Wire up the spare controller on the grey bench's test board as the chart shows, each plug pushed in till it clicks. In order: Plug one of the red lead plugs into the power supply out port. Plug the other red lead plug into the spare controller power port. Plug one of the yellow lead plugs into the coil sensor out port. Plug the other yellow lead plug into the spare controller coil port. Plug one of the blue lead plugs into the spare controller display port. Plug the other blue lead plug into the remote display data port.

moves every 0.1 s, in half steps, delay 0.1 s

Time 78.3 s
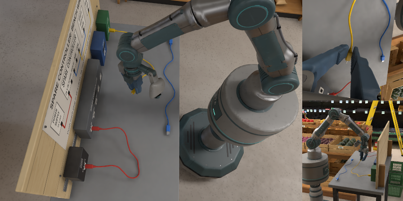C564 R505719365515598489578482440013e572599369

R474488525501536503500
R472490524501536503500
R470494523502536501500
R469496520502538501500
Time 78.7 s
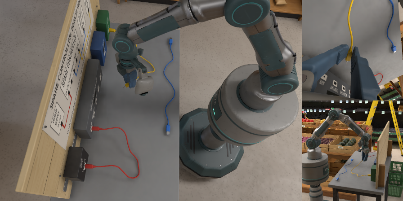C564 R498717371510599486558483421013e571600372

R470496518501538503500
R469498516501536503500
R468502513501536503500
R466504509502536501500
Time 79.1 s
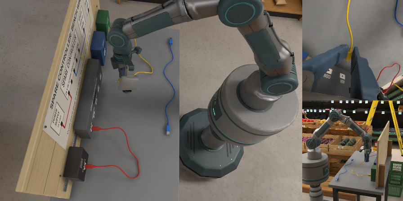C564 R491718374506599485533484407013e568602375

R465504506504536502500
R466508505504536502500
R470508502501534503500
R477506501501526503500
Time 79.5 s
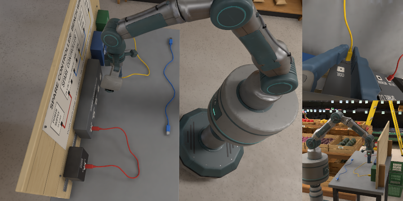C564 R483719376501599486506486401013e565606375

R484504501502518501500
hold
R500498500499502502500
hold
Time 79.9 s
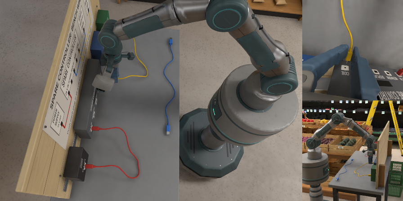C564 R480721376499599486495486401013e563608375

R502498501500500500500
hold
hold
hold
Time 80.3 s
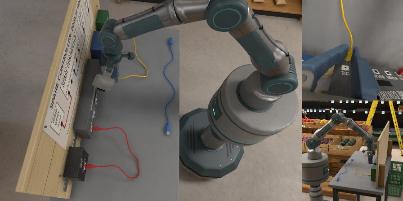C564 R480721376499599486495486401013e563608375

R503496499
R504496497
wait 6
R491496500501502498500
R482498500499504497500
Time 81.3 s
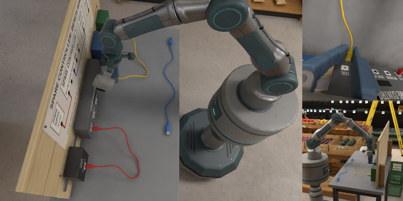C564 R480721376499599486495486401013e563608375

R482500500
R487498500
R488496501
R487496500
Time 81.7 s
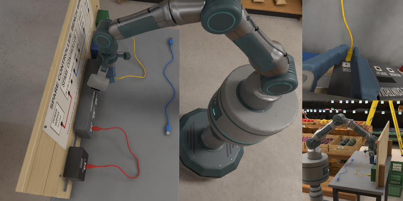C564 R476721376500599486493486401013e559612376

R485496499
R484498501
R481498501
R481498501
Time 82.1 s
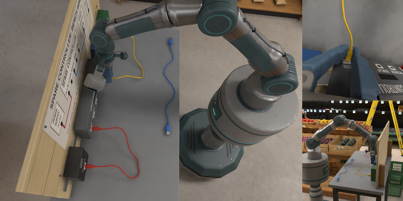C564 R473721376501599486493486401013e557615376

R481498501
hold
R493498501
R497498501
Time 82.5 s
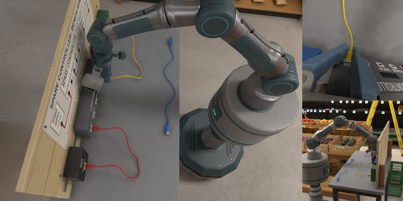C564 R472721376501599486493486401013e557616376

R500498500
R504498500
hold
hold
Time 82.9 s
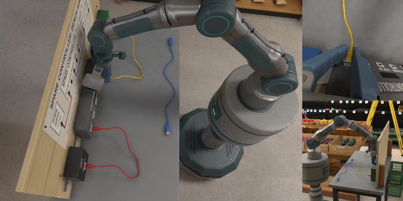C564 R472721376500599486494486401013e557615376

R504496500500502500512
hold
hold
hold
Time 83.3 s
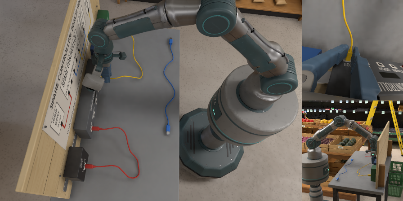C564 R472721376500599486493486401024e558614376

R502498501
hold
hold
R503474499
R506452497500496500500
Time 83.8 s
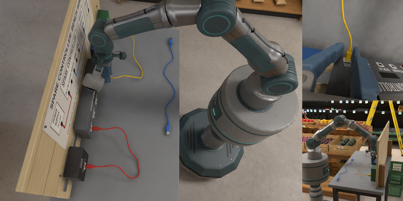C564 R472720376500599486493486401025e558614376

R524450483500484500500
R545464470500472500500
R554478461500466500500
R557488460500464500500
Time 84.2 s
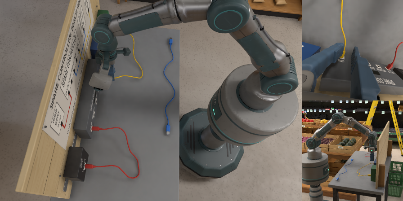C564 R480711371502599486511486402025e565606373

R557496460500462500500
R559500461498462499500
R560502459499462497500
R559504461501464498500
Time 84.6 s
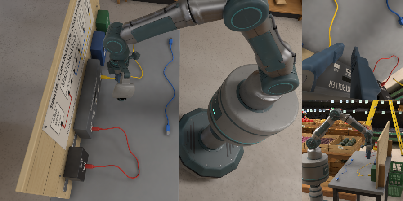C564 R492711362506599487539486409025e572599368

R559504461500464500500
R559504461498464499500
R559506461499462497500
R559508461499462497500
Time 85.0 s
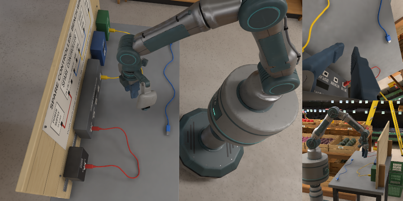C564 R505713353510599489563485424025e578595364

R557508460498464499500
R556510462500464500500
R558512463500464500500
R559512461499464497500
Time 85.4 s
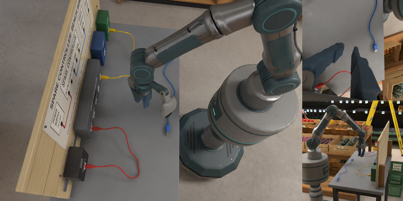C564 R516715346512599492580486442025e582592361

R556514462499464497500
R555514463498462499500
R557516464498462499500
R557516464500464500500
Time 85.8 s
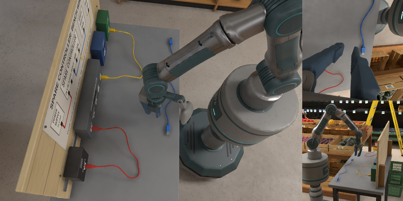C564 R528719337514599495593485467025e586590356

R553516463500466500500
R550514465498468499500
R540510476499474497500
R528506485499482497500
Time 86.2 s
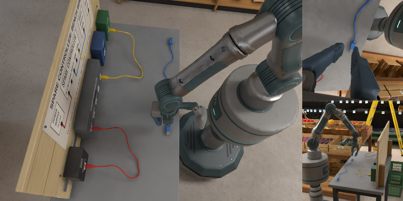C564 R539723329515599499598485491025e590588351

R515502492
hold
R502498501500500500500
hold
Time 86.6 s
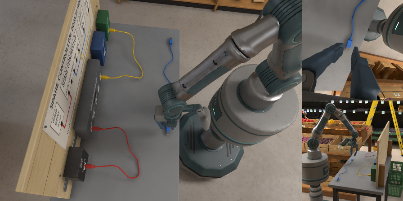C564 R542724328516599500599484497025e590588349

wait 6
R501498503
hold
R503498504
hold
hold
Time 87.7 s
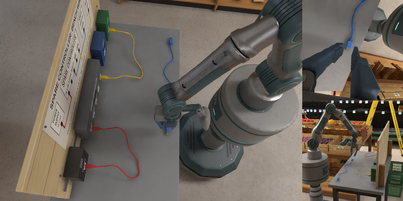C564 R542724328516599500599484497025e590588350

R502514510
R504530518
R507540522500502500500
R509542518
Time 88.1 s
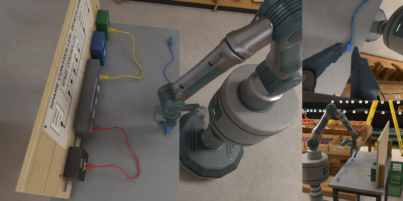C564 R542730331516599500599484497025e587590350

R508538511
R507528504
R506520501
R504514502
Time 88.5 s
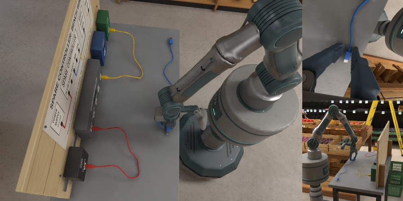C564 R543736332516599500599484496025e583593349

hold
R502504501
R502504501500500500475
hold
hold
